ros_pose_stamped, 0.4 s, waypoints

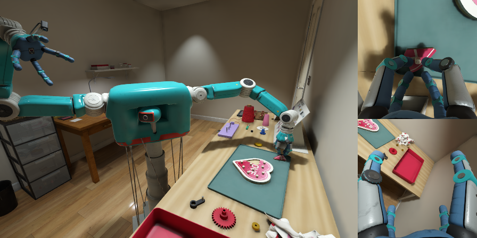R 299 -334 579, 58 63 -53, 68 -72 -12, 126, tips 0 -73 123, 72 0 123, 0 72 123, -72 0 123. L 303 692 53, 0 -1 -100, 1 -100 1, 24, tips 0 19 123, 18 0 123, 0 -19 123, -19 0 123. Base. Camera 926 -108 570, -90 27 -33, 30 95 -4
right_pose: {position: {x: 0.2988, y: -0.3343, z: 0.5795}, orientation: {x: -0.822, y: -0.295, z: -0.432, w: 0.226}}
right_gripper: {position: 0.1261}
right_thumb: {thumb_x: 0.0000, thumb_y: -0.0726, thumb_z: 0.1232}
right_index: {index_x: 0.0724, index_y: 0.0000, index_z: 0.1233}
right_middle: {middle_x: 0.0000, middle_y: 0.0724, middle_z: 0.1233}
right_ring: {ring_x: -0.0724, ring_y: 0.0000, ring_z: 0.1233}
left_pose: {position: {x: 0.3033, y: 0.6919, z: 0.0532}, orientation: {x: 1.000, y: 0.007, z: -0.002, w: 0.003}}
left_gripper: {position: 0.0239}
left_thumb: {thumb_x: 0.0000, thumb_y: 0.0186, thumb_z: 0.1232}
left_index: {index_x: 0.0184, index_y: 0.0000, index_z: 0.1231}
left_middle: {middle_x: 0.0000, middle_y: -0.0187, middle_z: 0.1231}
left_ring: {ring_x: -0.0187, ring_y: 0.0000, ring_z: 0.1235}
base: {forward: 0.0000, left: 0.0000, turn_left: 0.000}

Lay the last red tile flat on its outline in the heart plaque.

right_pose: {position: {x: 0.2986, y: -0.3342, z: 0.5796}, orientation: {x: -0.822, y: -0.296, z: -0.432, w: 0.226}}
left_pose: {position: {x: 0.3027, y: 0.6913, z: 0.0309}, orientation: {x: 1.000, y: 0.007, z: -0.002, w: -0.001}}
left_gripper: {position: 0.0134}
left_thumb: {thumb_x: 0.0000, thumb_y: 0.0136, thumb_z: 0.1232}
left_index: {index_x: 0.0134, index_y: 0.0000, index_z: 0.1231}
left_middle: {middle_x: 0.0000, middle_y: -0.0137, middle_z: 0.1231}
left_ring: {ring_x: -0.0127, ring_y: 0.0000, ring_z: 0.1235}
